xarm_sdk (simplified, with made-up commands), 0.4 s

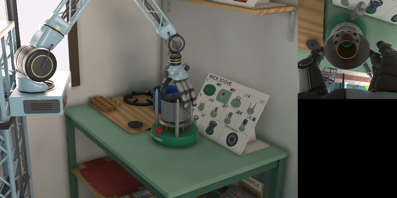R 661 202 1004, 3 -1 -100, 63 -78 2, 123, tips 0 -75 176, 30 94 176, 0 71 179, -30 94 176. Base. Camera 386 -1726 1717, 7 94 -34, 100 -8 1
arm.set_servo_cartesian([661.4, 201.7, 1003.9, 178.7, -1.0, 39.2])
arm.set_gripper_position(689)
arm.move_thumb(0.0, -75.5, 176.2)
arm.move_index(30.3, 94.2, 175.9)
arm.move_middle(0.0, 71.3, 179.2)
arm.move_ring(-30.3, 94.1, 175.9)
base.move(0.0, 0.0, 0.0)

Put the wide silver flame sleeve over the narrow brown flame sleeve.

arm.set_servo_cartesian([662.4, 202.7, 997.2, 178.7, -1.0, 39.1])
arm.set_gripper_position(604)
arm.move_thumb(0.0, -58.0, 178.5)
arm.move_index(30.3, 94.3, 175.9)
arm.move_middle(0.0, 43.2, 179.6)
arm.move_ring(-30.3, 94.2, 175.9)
base.move(0.0, 0.1, 0.0)
